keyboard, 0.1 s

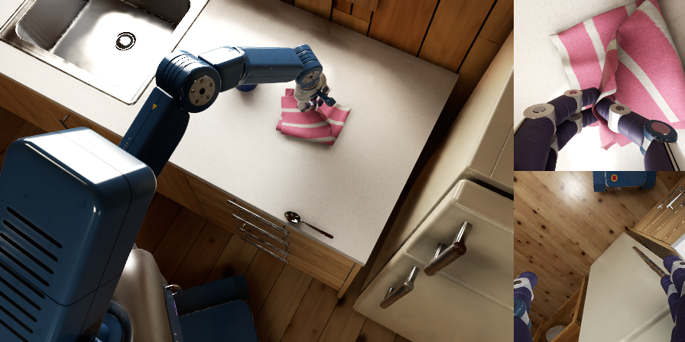R 193 985 -33, 0 100 0, -26 0 96, 126, tips 0 -75 146, 12 74 147, -12 74 147. L 79 1256 690, 15 98 13, -73 20 -66, 0, tips 0 6 144, 12 -7 146, -12 -7 146. Camera 1316, -6 93 36, 100 6 0

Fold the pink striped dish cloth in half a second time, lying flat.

L> d12 f7 w3 e1 l2
